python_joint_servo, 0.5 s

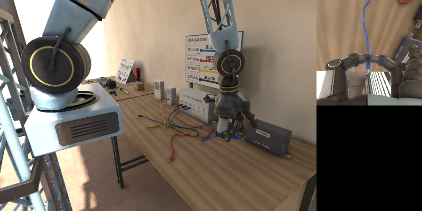R joints 15 32 -1 131 18 8 -46, 563 -138 109, 16 -2 -99, 96 22 16, 0, tips 0 -14 157, 30 109 168, 0 7 160, -30 109 169. Torso joints 630. Camera 78 -540 451, 41 85 -34, 89 -45 -5
arm.servo_j([0.261, 0.557, -0.026, 2.289, 0.308, 0.138, -0.806])
arm.gripper.move(0.000)
arm.move_thumb(0.000, -0.014, 0.157)
arm.move_index(0.030, 0.109, 0.168)
arm.move_middle(0.000, 0.007, 0.160)
arm.move_ring(-0.030, 0.109, 0.169)
torso.move(0.630)

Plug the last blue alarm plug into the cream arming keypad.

arm.servo_j([0.049, 0.426, 0.001, 2.405, 0.224, 0.055, -0.831])
arm.move_thumb(0.000, -0.008, 0.154)
arm.move_index(0.030, 0.112, 0.167)
arm.move_middle(0.000, -0.003, 0.154)
arm.move_ring(-0.030, 0.111, 0.168)
